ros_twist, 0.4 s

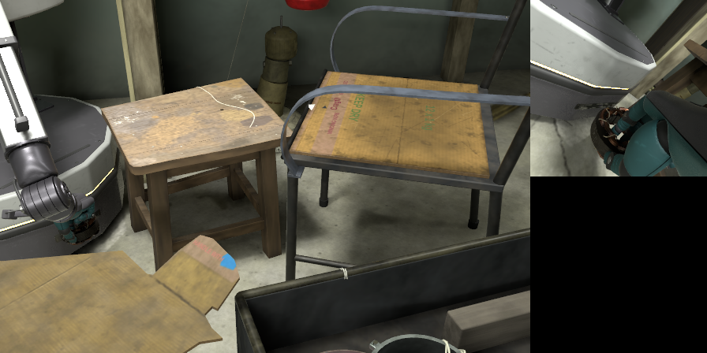R 417 -86 183, -9 10 -99, -61 78 14, 16, tips 14 30 122, 23 61 122, 2 61 123, -8 29 64, -16 31 56. Camera 1339 -636 939, -50 69 -53, 81 58 -1

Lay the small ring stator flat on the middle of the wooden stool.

twist: {linear: {x: 0.013, y: 0.042, z: 0.224}, angular: {x: -0.02, y: 0.06, z: -0.38}}
gripper: {position: 0.001}
thumb: {thumb_x: -0.004, thumb_y: -0.002, thumb_z: -0.002}
index: {index_x: 0.000, index_y: 0.000, index_z: 0.000}
middle: {middle_x: 0.000, middle_y: 0.000, middle_z: 0.000}
ring: {ring_x: 0.000, ring_y: 0.000, ring_z: 0.000}
little: {little_x: 0.000, little_y: 0.000, little_z: 0.000}
